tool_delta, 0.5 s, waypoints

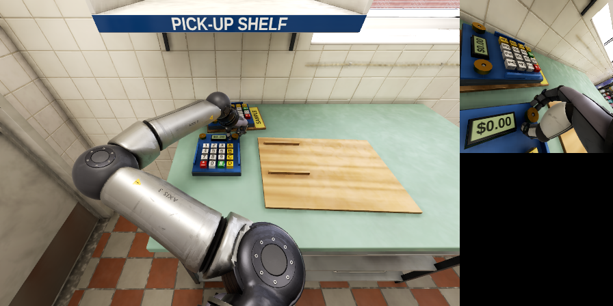R 17 419 517, -10 99 10, 77 2 64, 32, tips 12 17 104, 20 62 105, 6 62 105, -8 34 55. Base. Head -67 45. Camera 459, 0 70 71, 100 0 0

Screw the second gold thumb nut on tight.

R498501499510491392501t501499500i500501500m500500500r500500501 B500500500
